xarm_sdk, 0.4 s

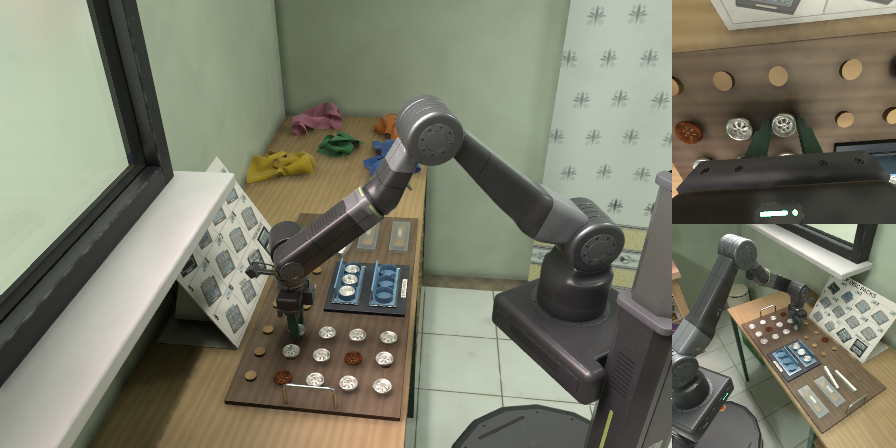R 302 561 33, 0 0 -100, 82 -57 0, 37. Base. Camera -664 884 938, 77 -35 -53, -44 -90 -5
arm.set_servo_cartesian([301.9, 561.0, 32.5, 179.9, 0.0, 55.0])
arm.set_gripper_position(285)
base.move(0.0, 0.0, 0.0)

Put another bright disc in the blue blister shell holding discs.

arm.set_servo_cartesian([313.4, 536.8, 58.4, 179.9, -0.1, 55.0])
arm.set_gripper_position(268)
base.move(0.1, 0.1, 0.0)
